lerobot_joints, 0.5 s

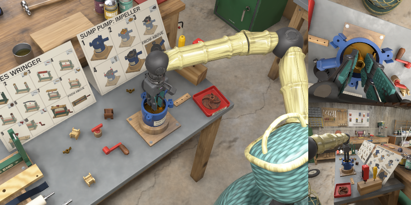R joints 108 33 82 109 105 87 -113, 671 -22 157, 0 0 -100, -13 99 0, 18. Torso joints 523. Base. Camera -73 480 1371, 49 -33 -80, -52 -85 3
{"j1.pos": 107.9, "j2.pos": 33.0, "j3.pos": 81.7, "j4.pos": 108.6, "j5.pos": 104.7, "j6.pos": 86.6, "j7.pos": -113.5, "grip.pos": 16, "t1.pos": 523.3, "forward.pos": 0.0, "left.pos": 0.0, "turn_left.pos": 0.0}

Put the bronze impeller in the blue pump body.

{"j1.pos": 107.7, "j2.pos": 33.0, "j3.pos": 81.4, "j4.pos": 108.8, "j5.pos": 104.4, "j6.pos": 86.2, "j7.pos": -113.5, "grip.pos": 0, "t1.pos": 523.2, "forward.pos": 0.0, "left.pos": 0.0, "turn_left.pos": 0.0}
